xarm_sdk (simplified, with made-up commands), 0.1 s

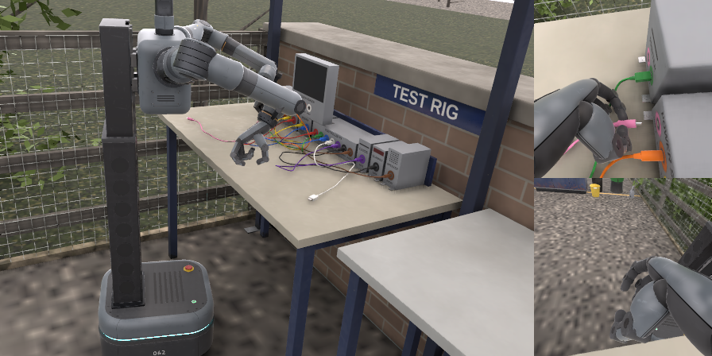R 279 -436 990, 4 -47 -88, -97 19 -15, 18, tips 17 23 108, 26 71 109, 6 44 75, -13 40 67. L 556 418 874, 51 -11 -85, 54 -73 42, 0, tips 17 -33 107, 25 -54 109, 6 -45 64, -14 -43 56. Base. Camera -25 -1766 1568, 24 88 -41, 97 -23 7
right.set_servo_cartesian([279.3, -436.2, 990.3, -170.4, -26.7, -105.3])
right.set_gripper_position(161)
right.move_thumb(17.3, 22.5, 107.8)
right.move_index(26.1, 70.5, 109.1)
right.move_middle(5.6, 43.9, 74.5)
right.move_ring(-13.1, 40.0, 67.0)
left.set_servo_cartesian([556.3, 417.9, 874.1, 153.9, -17.9, 45.2])
left.set_gripper_position(0)
left.move_thumb(16.7, -33.4, 107.5)
left.move_index(24.6, -54.5, 108.8)
left.move_middle(5.6, -44.8, 63.5)
left.move_ring(-13.6, -42.8, 56.1)
base.move(0.0, 0.0, 0.0)

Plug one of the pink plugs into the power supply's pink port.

right.set_servo_cartesian([279.5, -436.3, 990.1, -170.4, -26.7, -105.3])
right.set_gripper_position(163)
right.move_thumb(17.3, 22.3, 107.8)
right.move_index(25.8, 70.7, 109.1)
right.move_middle(5.6, 43.9, 74.6)
right.move_ring(-13.0, 40.0, 66.9)
left.set_servo_cartesian([565.7, 420.2, 872.1, 153.6, -18.1, 45.8])
left.move_thumb(18.6, -39.6, 104.7)
left.move_index(24.1, -48.7, 105.3)
left.move_middle(5.6, -44.8, 64.0)
left.move_ring(-13.6, -42.8, 56.0)
